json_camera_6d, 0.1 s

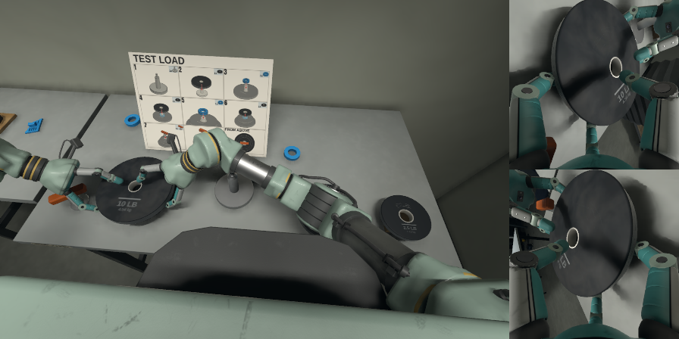R -274 45 644, -75 40 53, 66 39 64, 90, tips 0 -50 146, 44 32 147, -44 33 146. L -404 53 639, 74 33 58, 66 -45 -60, 91, tips 0 50 147, 44 -32 147, -44 -33 147. Base. Head 5 56. Camera 624, 1 -55 -83
{"right": {"position": [-0.274, 0.045, 0.644], "rotation": [-0.057, -0.828, 0.557, 0.661, 0.387, 0.643], "gripper": 0.090, "thumb": [0.000, -0.050, 0.146], "index": [0.044, 0.032, 0.147], "middle": [-0.044, 0.033, 0.146]}, "left": {"position": [-0.404, 0.053, 0.639], "rotation": [-0.061, -0.828, 0.557, 0.664, -0.450, -0.597], "gripper": 0.091, "thumb": [0.000, 0.050, 0.147], "index": [0.044, -0.032, 0.147], "middle": [-0.044, -0.033, 0.147]}, "base": [0.000, 0.000, 0.000], "head": [0.080, 0.978]}

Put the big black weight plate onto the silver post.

{"right": {"position": [-0.263, 0.023, 0.609], "rotation": [-0.060, -0.833, 0.550, 0.661, 0.380, 0.647], "gripper": 0.075, "thumb": [0.000, -0.050, 0.146], "index": [0.042, 0.025, 0.147], "middle": [-0.043, 0.023, 0.146]}, "left": {"position": [-0.397, 0.030, 0.605], "rotation": [-0.062, -0.834, 0.548, 0.671, -0.441, -0.595], "gripper": 0.077, "thumb": [0.000, 0.050, 0.147], "index": [0.041, -0.024, 0.146], "middle": [-0.041, -0.025, 0.146]}, "base": [0.000, 0.000, 0.000], "head": [0.081, 0.976]}
